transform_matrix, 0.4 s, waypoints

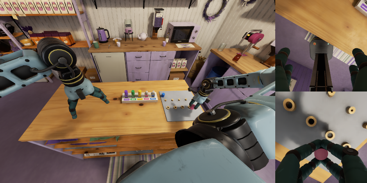R 210 -592 74, 0 0 -100, 12 -99 0, 0, tips 19 -5 131, 19 6 131, -19 5 131, -19 -6 130. L 408 8 313, 0 0 -100, 0 -100 0, 112, tips 19 66 131, 19 -66 131, -19 -66 131, -19 66 131. Head -33 47. Camera 110 -37 637, 57 -37 -73, -54 -84 0
right matrix: 0.992 0.123 0.002 0.210 0.123 -0.992 -0.003 -0.592 0.001 0.003 -1.000 0.074; gripper: 0.000; thumb: 0.019 -0.005 0.131; index: 0.019 0.006 0.131; middle: -0.019 0.005 0.131; ring: -0.019 -0.006 0.130
left matrix: 1.000 0.000 0.003 0.408 0.000 -1.000 0.001 0.008 0.003 -0.001 -1.000 0.313; gripper: 0.112; thumb: 0.019 0.066 0.131; index: 0.019 -0.066 0.131; middle: -0.019 -0.066 0.131; ring: -0.019 0.066 0.131
head: -0.575 0.821

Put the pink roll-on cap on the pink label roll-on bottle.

right matrix: 0.897 0.443 0.003 0.304 0.443 -0.897 0.000 -0.523 0.003 0.001 -1.000 0.108; thumb: 0.019 0.006 0.125; index: 0.019 -0.011 0.123; middle: -0.019 -0.011 0.122; ring: -0.019 0.009 0.123
left matrix: 1.000 0.000 0.003 0.409 0.000 -1.000 0.001 0.008 0.003 -0.001 -1.000 0.313
head: -0.562 0.823
